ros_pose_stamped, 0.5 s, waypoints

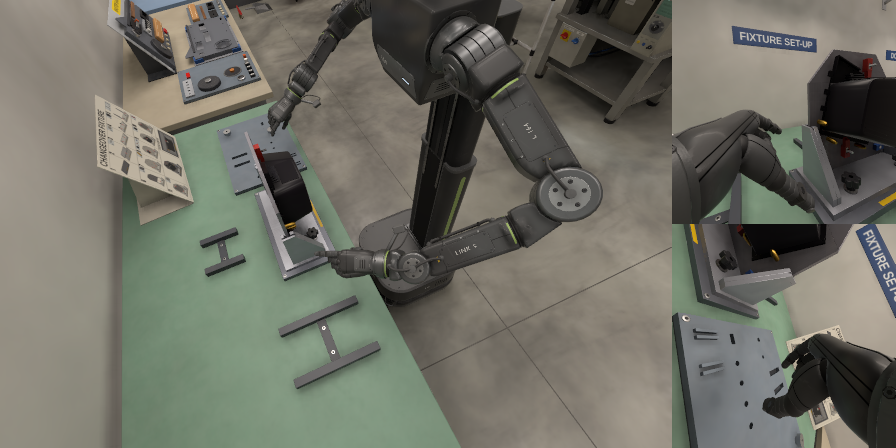R 438 -268 992, 38 -22 -90, 81 55 21, 30, tips 13 10 105, 13 68 106, 5 37 63, -8 34 56, -17 33 50. L 444 311 1033, 30 -73 -62, -89 2 -45, 61, tips 13 11 103, 13 -89 104, 6 -37 63, -8 -34 55, -18 -33 50. Base. Camera 522 691 1701, -13 -56 -82, -92 38 -11
right_pose: {position: {x: 0.4378, y: -0.2681, z: 0.9918}, orientation: {x: 0.477, y: 0.850, z: -0.004, w: 0.224}}
right_gripper: {position: 0.0302}
right_thumb: {thumb_x: 0.0127, thumb_y: 0.0097, thumb_z: 0.1046}
right_index: {index_x: 0.0130, index_y: 0.0684, index_z: 0.1055}
right_middle: {middle_x: 0.0054, middle_y: 0.0365, middle_z: 0.0625}
right_ring: {ring_x: -0.0080, ring_y: 0.0340, ring_z: 0.0559}
right_little: {little_x: -0.0174, little_y: 0.0331, little_z: 0.0504}
left_pose: {position: {x: 0.4444, y: 0.3112, z: 1.0332}, orientation: {x: 0.561, y: -0.702, z: 0.421, w: 0.122}}
left_gripper: {position: 0.0613}
left_thumb: {thumb_x: 0.0129, thumb_y: 0.0108, thumb_z: 0.1032}
left_index: {index_x: 0.0132, index_y: -0.0890, index_z: 0.1038}
left_middle: {middle_x: 0.0055, middle_y: -0.0371, middle_z: 0.0626}
left_ring: {ring_x: -0.0085, ring_y: -0.0340, ring_z: 0.0555}
left_little: {little_x: -0.0182, little_y: -0.0330, little_z: 0.0502}
base: {forward: 0.0000, left: 0.0000, turn_left: 0.000}

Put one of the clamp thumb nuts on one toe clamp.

right_pose: {position: {x: 0.4523, y: -0.3840, z: 0.9772}, orientation: {x: 0.605, y: 0.796, z: 0.001, w: 0.028}}
right_gripper: {position: 0.0304}
right_thumb: {thumb_x: 0.0121, thumb_y: 0.0092, thumb_z: 0.1045}
right_index: {index_x: 0.0130, index_y: 0.0686, index_z: 0.1055}
right_middle: {middle_x: 0.0054, middle_y: 0.0366, middle_z: 0.0626}
right_little: {little_x: -0.0172, little_y: 0.0331, little_z: 0.0506}
left_pose: {position: {x: 0.4443, y: 0.3109, z: 1.0333}, orientation: {x: 0.561, y: -0.702, z: 0.421, w: 0.122}}
left_thumb: {thumb_x: 0.0131, thumb_y: 0.0101, thumb_z: 0.1033}
left_index: {index_x: 0.0137, index_y: -0.0894, index_z: 0.1043}
left_middle: {middle_x: 0.0055, middle_y: -0.0370, middle_z: 0.0625}
left_ring: {ring_x: -0.0088, ring_y: -0.0338, ring_z: 0.0554}
left_little: {little_x: -0.0180, little_y: -0.0331, little_z: 0.0501}
base: {forward: 0.0000, left: 0.0001, turn_left: 0.000}
